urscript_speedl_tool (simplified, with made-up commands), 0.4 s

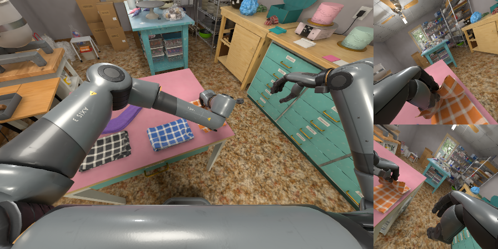R 392 358 410, -9 99 13, -29 -15 94, 35, tips 17 21 123, 26 72 125, 6 73 125, -15 73 121. L 115 477 477, 4 95 31, 38 28 -88, 0, tips 16 -45 121, 24 -56 124, 6 -56 124, -13 -51 121. Base. Head 0 54. Camera 696, 0 81 58, 100 0 0

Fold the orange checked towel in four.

right: speedl(in_tool([0.000, 0.000, 0.000, 0.00, 0.00, 0.00]), a=5)
right: rq_move(160)
right: set_thumb([0.000, 0.000, 0.000])
right: set_index([0.000, 0.000, 0.000])
right: set_middle([0.000, 0.000, 0.000])
right: set_ring([0.000, 0.000, 0.000])
left: speedl(in_tool([-0.008, 0.099, 0.027, 0.08, 0.00, 0.00]), a=5)
left: rq_move(255)
left: set_thumb([0.000, 0.000, 0.000])
left: set_index([0.000, 0.000, 0.000])
left: set_middle([0.000, 0.000, 0.000])
left: set_ring([0.000, 0.000, 0.000])
set_base([0.000, 0.000, 0.000])
set_head([0.00, 0.00])
